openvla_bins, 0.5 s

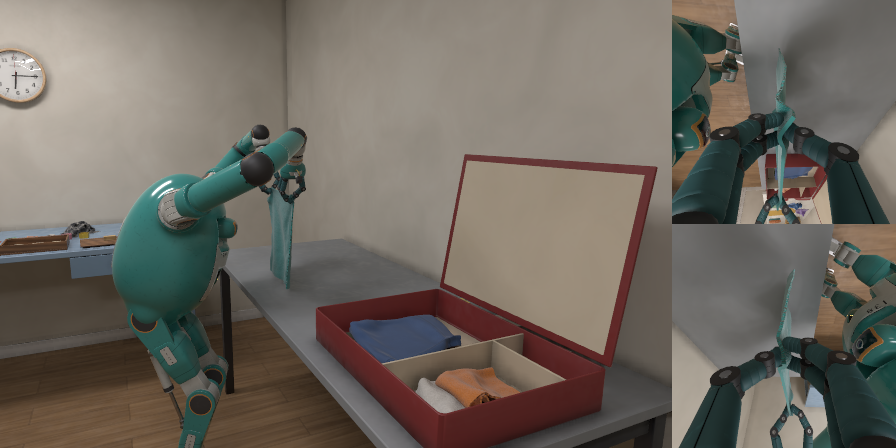R -161 -92 1774, -12 82 56, -91 13 -38, 0, tips 0 -5 142, 12 6 144, -12 6 144. L -263 -135 1988, 18 98 -4, 90 -15 41, 0, tips 0 6 143, 12 -8 145, -12 -7 145. Base. Camera 608, 0 -98 -18

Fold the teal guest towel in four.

128 128 128 128 128 128 0 128 128 128 128 128 128 128 128 128 128 128 128 128 128 128 0 128 128 128 128 128 128 128 128 128 128 128 128
